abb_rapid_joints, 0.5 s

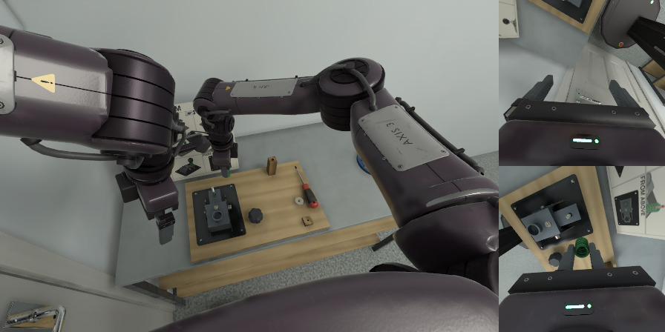R joints 91 11 -111 66 -71 9 -107, 563 -70 171, 0 0 -100, 95 -30 0, 27. L joints 148 10 -125 123 -60 42 117, 354 101 373, -2 28 -96, -95 -30 -6, 110. Torso joints 847. Base. Head -17 52. Camera 128 -23 750, 58 -17 -79, -29 -96 0
T_ROB_R: MoveAbsJ [90.8,11.2,-111.2,65.6,-71.1,8.9,-106.5], vmax, fine, tool0;
T_ROB_R: g_MoveTo 27.5;
T_ROB_L: MoveAbsJ [148.2,9.5,-125.2,123.3,-59.7,42.3,117.4], vmax, fine, tool0;
T_ROB_L: g_MoveTo 110.0;
Set_torso [847.1];
Set_base [0.0,0.0,0.0];
Set_head [-16.6,52.3];

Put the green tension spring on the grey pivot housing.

T_ROB_R: MoveAbsJ [88.1,2.2,-112.5,60.1,-69.4,9.0,-102.4], vmax, fine, tool0;
T_ROB_R: g_MoveTo 0.5;
